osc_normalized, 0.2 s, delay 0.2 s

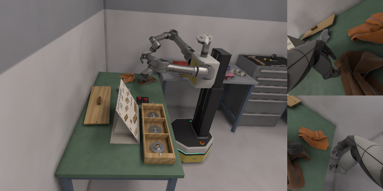R 555 -352 162, 0 0 -100, 97 -26 0, 37, tips 14 24 134, 26 78 135, 7 77 135, -11 44 71. L 585 -127 37, 0 0 -100, -85 -53 0, 23, tips 14 -23 134, 16 -79 135, 7 -47 80, -11 -43 71. Base. Camera 814 1566 866, -12 -85 -51, -99 10 7

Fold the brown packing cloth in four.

[0.000, 0.000, 0.000, 0.000, 0.000, 0.000, 0.28, 0.000, 0.000, 0.000, 0.000, 0.000, 0.000, 0.000, 0.000, 0.000, 0.000, 0.000, 0.000, -0.001, -0.007, -0.028, 0.002, 0.002, 0.014, 0.55, 0.000, 0.000, 0.000, 0.000, 0.000, 0.000, 0.000, 0.000, 0.000, 0.000, 0.000, 0.000, 0.000, 0.000, 0.000]
